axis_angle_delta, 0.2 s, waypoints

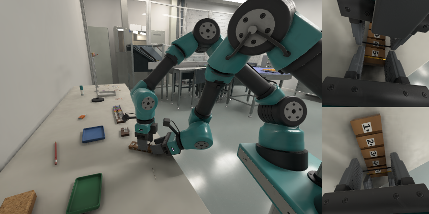R 610 -147 34, 1 0 -100, -28 -96 0, 54. L 565 -134 25, 87 -26 -42, -28 -96 0, 39. Camera 556 390 396, -1 -94 -35, -100 1 1

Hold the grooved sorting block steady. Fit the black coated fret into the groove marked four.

right position: 0.0 0.0 0.0; rotation: 0.25 0.95 0.19 0.1; gripper: 5.0
left rotation: -0.40 -0.71 -0.58 0.1; gripper: 3.0
